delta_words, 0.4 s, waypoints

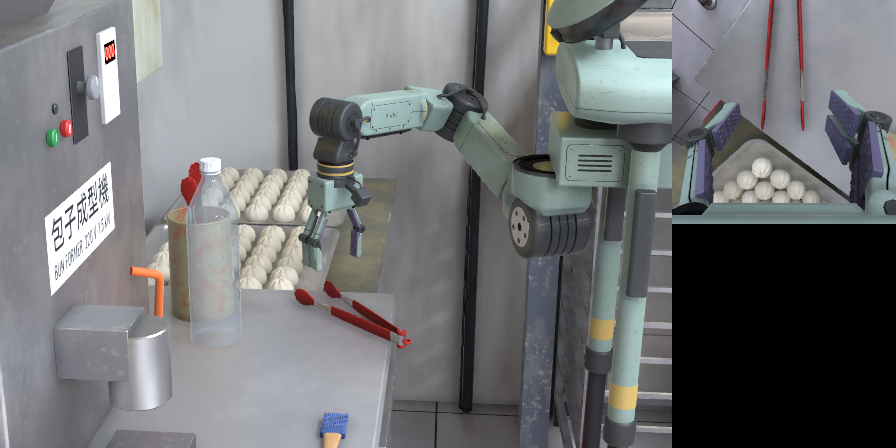R -4 658 1864, -1 100 2, -78 0 -62, 85. Camera 763, 0 31 95, 100 0 0

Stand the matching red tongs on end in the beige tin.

R left 2 down 28 away 3 cw 1 close 1
